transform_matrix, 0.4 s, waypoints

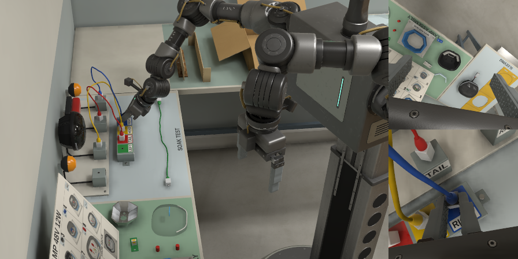R 492 -630 58, 47 -44 -76, -68 -73 0, 17. L 539 275 538, 0 0 -100, 0 100 0, 110. Base. Camera 1126 1038 1397, -39 -68 -62, -87 48 1
right matrix: 0.560 -0.679 0.475 0.492 -0.516 -0.734 -0.441 -0.630 0.648 0.002 -0.762 0.058; gripper: 0.017
left matrix: -1.000 0.000 0.000 0.539 0.000 1.000 -0.001 0.275 0.000 -0.001 -1.000 0.538; gripper: 0.110
base: 0.000 0.000 0.000

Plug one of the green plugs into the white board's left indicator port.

right matrix: 0.564 -0.678 0.472 0.490 -0.517 -0.736 -0.437 -0.627 0.644 0.002 -0.765 0.063; gripper: 0.028
left matrix: -1.000 0.000 -0.001 0.540 0.000 1.000 0.000 0.275 0.001 0.000 -1.000 0.537
